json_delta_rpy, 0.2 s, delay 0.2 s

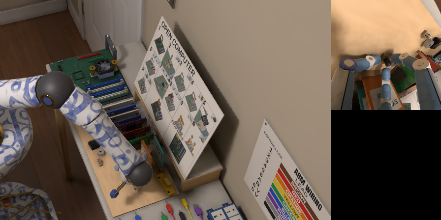R 475 -235 29, 12 54 -83, 0 84 55, 24, tips 0 -19 145, 18 10 147, -17 11 146. Base. Camera 121 -1083 1516, 29 55 -78, 91 -40 6

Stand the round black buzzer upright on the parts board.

{"arm": {"position": {"x": 0.1, "y": 0.0, "z": 16.7}, "grip": 0.21, "thumb": {"thumb_x": 0.0, "thumb_y": -0.9, "thumb_z": 1.0}}}
